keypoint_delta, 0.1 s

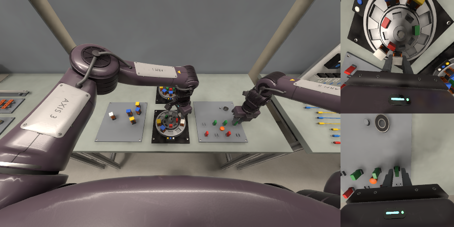R 382 579 336, 0 100 -1, 100 0 -1, 23. L 60 564 372, 0 100 0, -50 0 87, 25. Base. Head 0 55. Camera 610, 0 83 56, 100 0 0

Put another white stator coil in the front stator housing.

R500500500522499500477499501 L500501500493499513508500487 B500500500 E500500
